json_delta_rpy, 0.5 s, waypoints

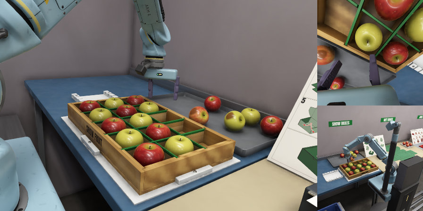R 562 270 90, -4 -9 -100, -68 73 -4, 72. Base. Camera 106 -357 299, 58 75 -30, 80 -59 8

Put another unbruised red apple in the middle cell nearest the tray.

{"arm": {"position": {"x": 197.8, "y": -14.4, "z": -6.5}, "rotation": {"roll": 16.8, "pitch": -30.9, "yaw": -11.4}}, "base": {"forward": 0.0, "left": -0.1, "turn_left": 0.0}}
